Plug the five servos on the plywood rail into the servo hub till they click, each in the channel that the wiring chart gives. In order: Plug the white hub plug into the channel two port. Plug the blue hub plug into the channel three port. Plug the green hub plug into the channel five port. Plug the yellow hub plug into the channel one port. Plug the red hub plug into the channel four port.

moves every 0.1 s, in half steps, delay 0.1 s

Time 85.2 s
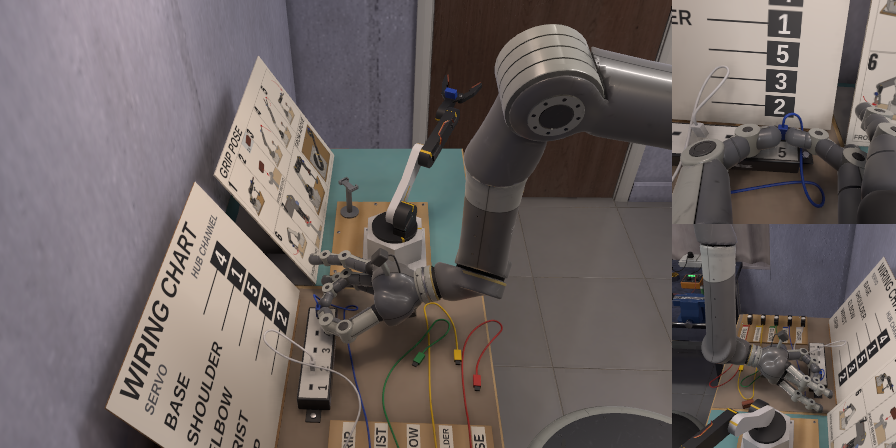C541 R484709430405532504505500600004t500485659i530594676m500512661r470595676e555590407

R500510500
R500512500
hold
R500508500
hold
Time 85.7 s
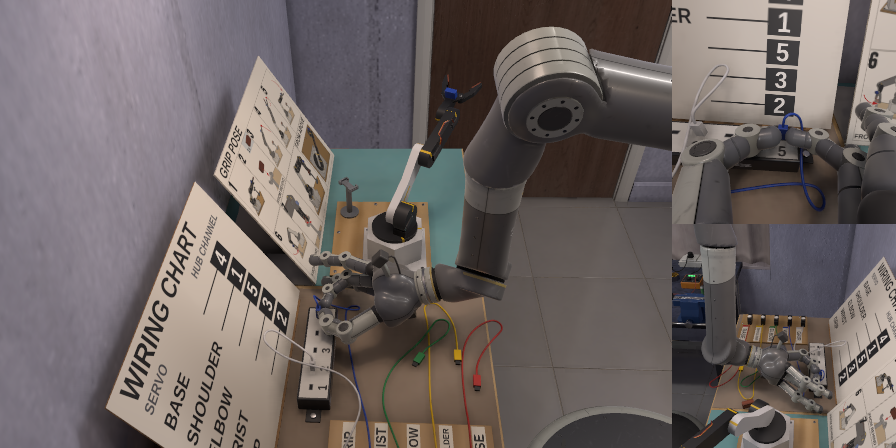C541 R484709430405532504505500600004t500485660i530594676m500512661r470595676e554591407

hold
R500510500
R500512500
R500514500
R500512500
R500510500
hold
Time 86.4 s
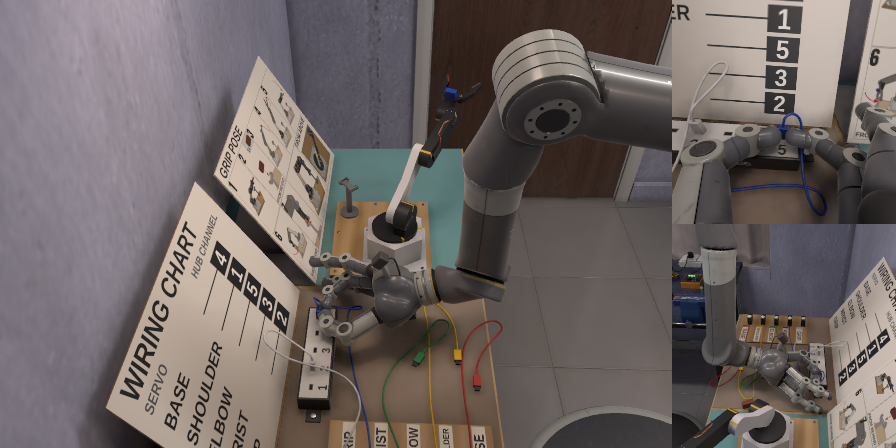C541 R484710430405532504505500600004t500485660i530594676m500512661r470595676e554592407

R500510500499500498500
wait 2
R500506500
R500504500i500501500
R500502500t500513491i500508497m500481487r500508496
Rt500503496i500520489m500495495r500517491
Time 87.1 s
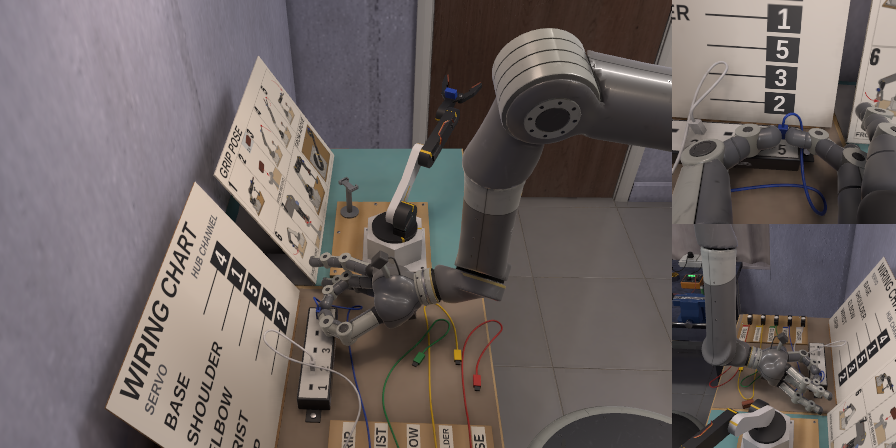C541 R484710430405532504504500600004t500485660i530595676m500512661r470595676e554592407

Rt500496498i500522487m500505499r500522487
Rt500495498i500519487m500507499r500522485
Rt500495499i500514489m500507500
Rt500497500r500514489
Rm500501500r500514488
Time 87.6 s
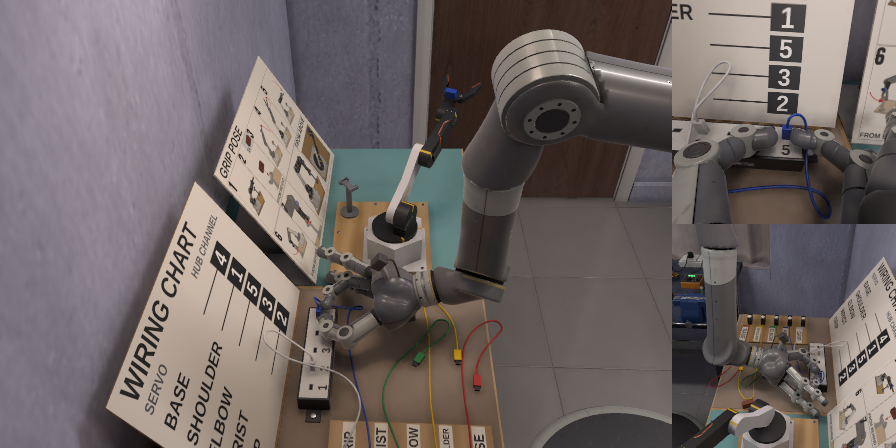C541 R484711429405532503504501600015t500480657i530623658m500518660r470614666e554592407

R504498509t500498500m500501500r500515487
R517482508r500516485
R530468508499504498500r500518484
R525468502492510493500r500507493e518450487
R513480499484518485500r500502498
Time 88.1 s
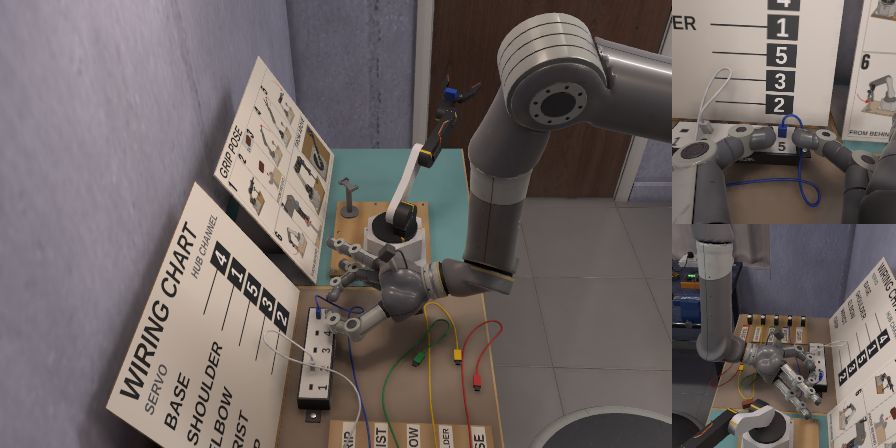C541 R488706430406535506508504600017t500478657i530625657m500519660r470627654e556585407

R503486497480522480500r500499501
R502486499479524479500
R503488501479522479500r500499500
R501488497479522479500
R497490499479522479500r500501499
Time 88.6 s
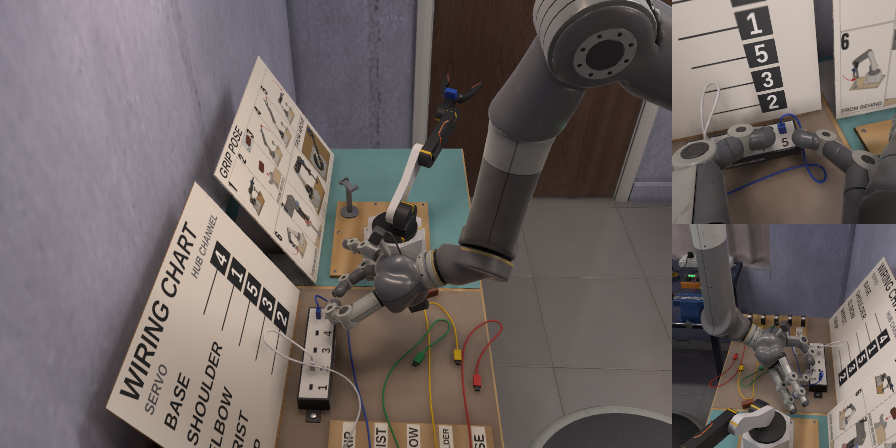C541 R489703430416551515528518594018t500478657i530625657m500519660r470623658e562572405

R498490501481522478500r500505496
R498490501481522478500r500505496
R496488500479522479500r500502498
R496490500479520477500e523470503
R496492502479520477500r500500499
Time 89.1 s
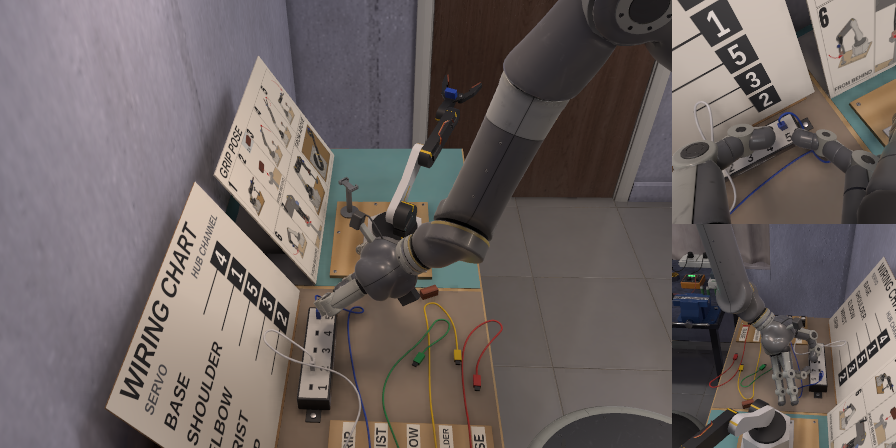C541 R489701430433572519553529579018t500478657i530625657m500519660r470623659e571560405

R496492502479520479500
R494492501479520479500r500504496
R494494501477520478500
R492496501477520478500r500505496
R492496501478520479500r500505496
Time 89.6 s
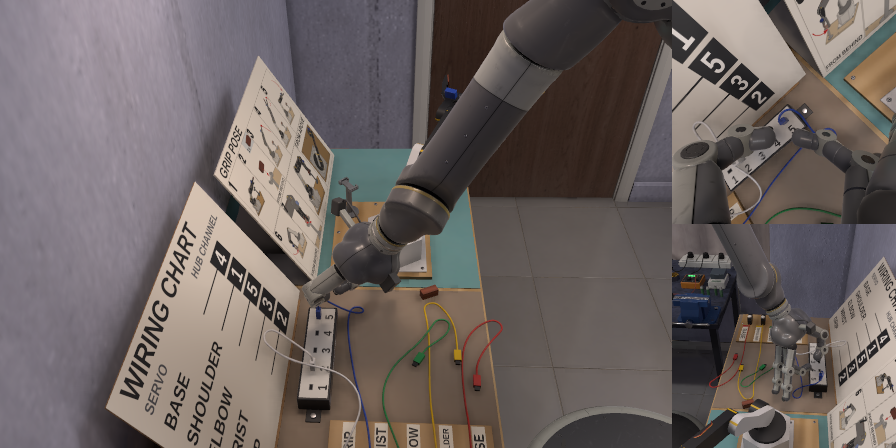C541 R488699430453587513574531560018t500478657i530625657m500519660r470622659e573557408

R492496501478520479500r500503497
R492498501477520478500
R492502501477520478500
R492504501478520479500r500503497
R492504501476518480500
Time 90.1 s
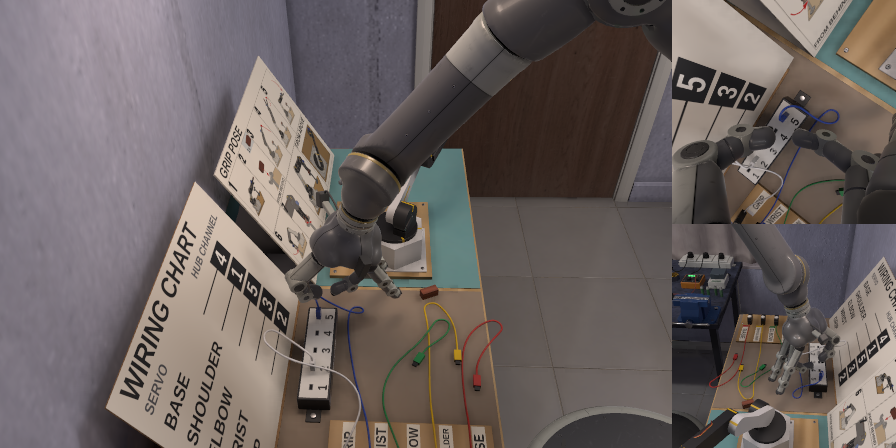C541 R486699430470596502588526540018t500478657i530625657m500519660r470622659e571559411

R492504501476518480500
R492504501476520480500
R494506501476520480500
R494508501477520482500
R494510501477520482500
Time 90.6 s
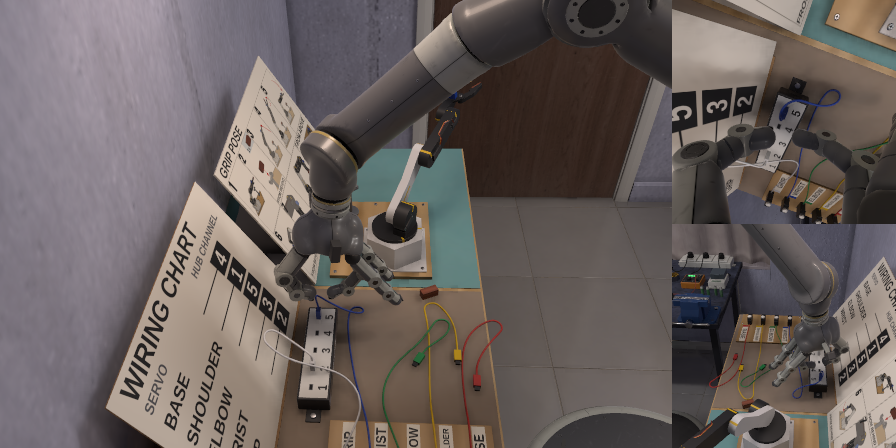C541 R484701430489598483598514515018t500478657i530625657m500519660r470622659e564570419

R494510501477520482500
R494512501475520483500
R496514502475520483500
R496526502481514487500
R496536502487510491500
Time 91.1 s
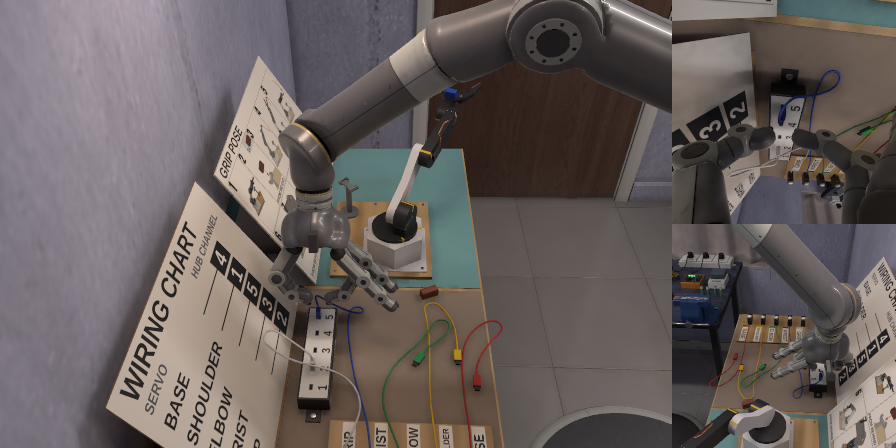C541 R483705429500593463600499496018t500478657i530625657m500519660r470622659e559583428

R499538498
R500532500
R500518500
R500504500
hold
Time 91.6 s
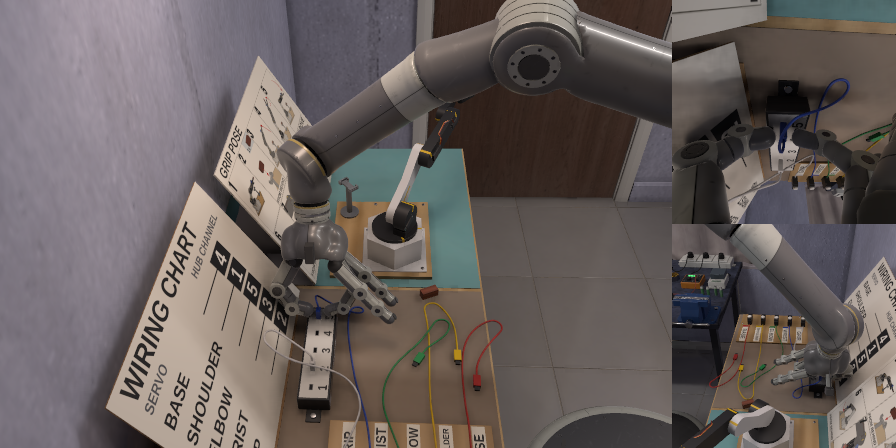C541 R483712429501592461600497493018t500478657i530625657m500519660r470622659e557589430

hold
Rt500504500m500496500r500502498
Rt500505500m500495500
hold
Rt500504500m500495500r500503497
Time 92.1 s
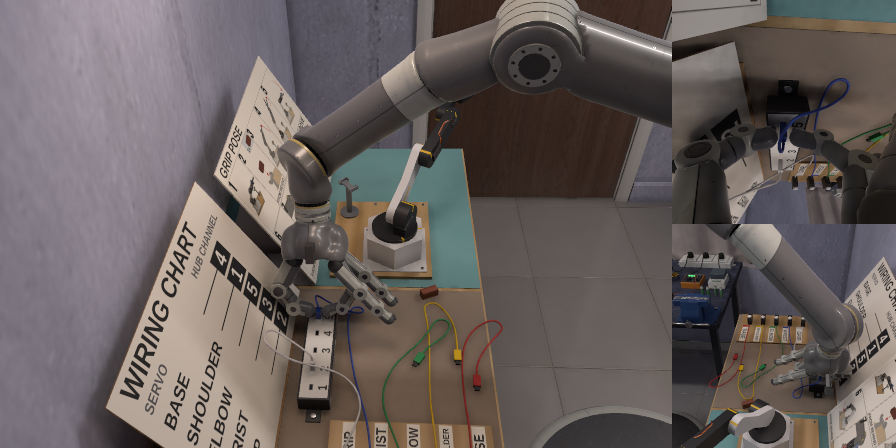C541 R483711429500592461600497493010t500482657i530625657m500515660r470621660e557589430

Rm500495500
Rt500503500m500495500
Rt500499500m500499500
Rt500504497i500496503m500491495r500502498
Rt500510493i500493506m500483488r500498501
Rt500514491i500493506m500477484r500495504
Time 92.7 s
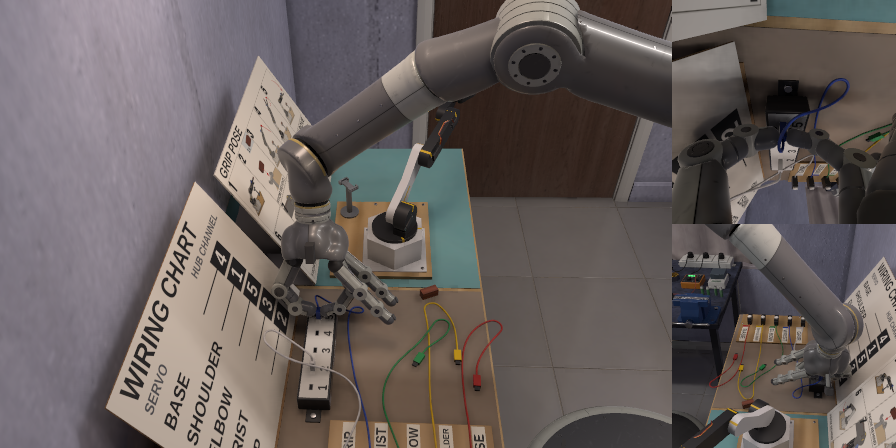C541 R483711429500592461600497493005t500483658i530624657m500511660r470620661e557588430

R500496500t500515492i500492506m500477485r500493505
R500482500i500492506r500495504
R499468494i500492506r500497502
R497468469t500515491i500492505m500476484
R498484442i500492505r500500499e503480477
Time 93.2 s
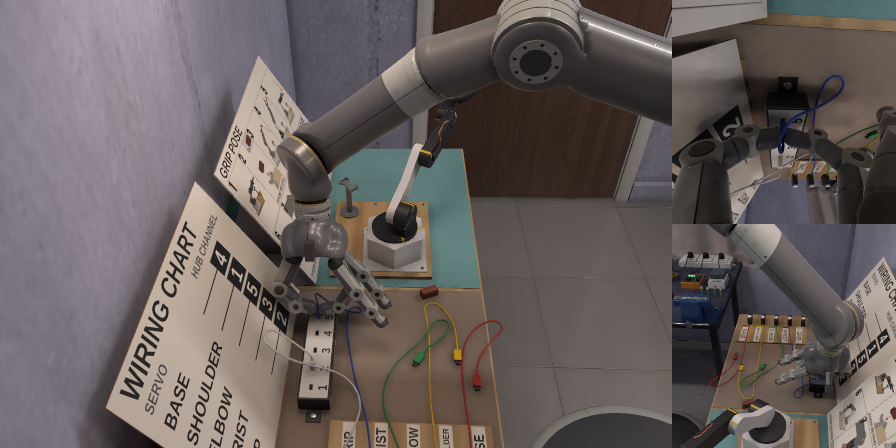C541 R483709429500592461600497493001t500485657i530612667m500510660r470608670e558586429

R495498432i500492505r500501499
R496498438i500492505
R499502454i500492504
R499502470
R501502487
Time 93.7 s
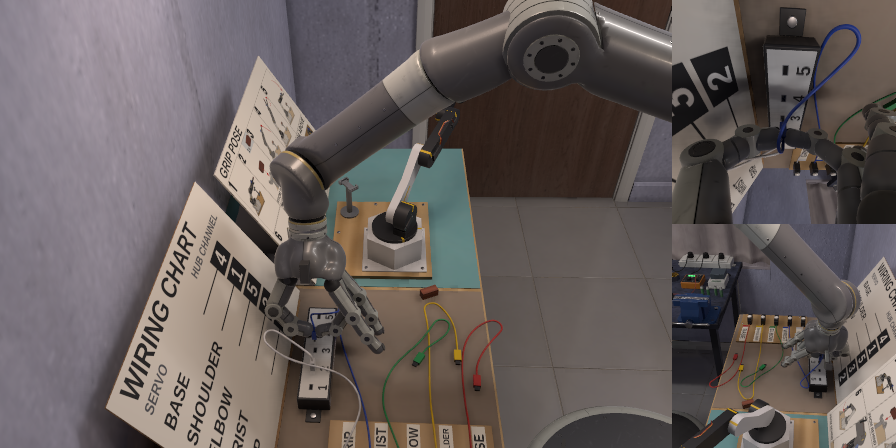C541 R482707412500592461600497493001t500485657i530599675m500510660r470603673e558583421

Ri500497501
R500500500
hold
hold
hold
R500506500
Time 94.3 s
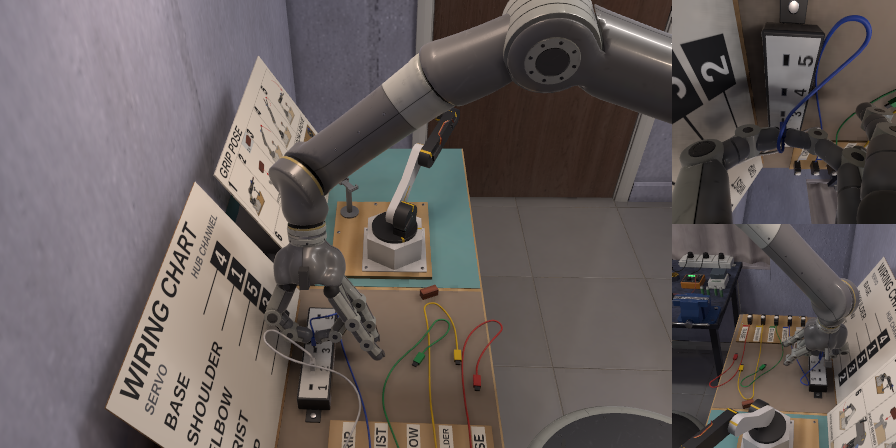C541 R482707411500592461600497493001t500485657i530595676m500510660r470603673e558583421

R500512500501498502500
R500514500
R500510500
R500508500
R500506500
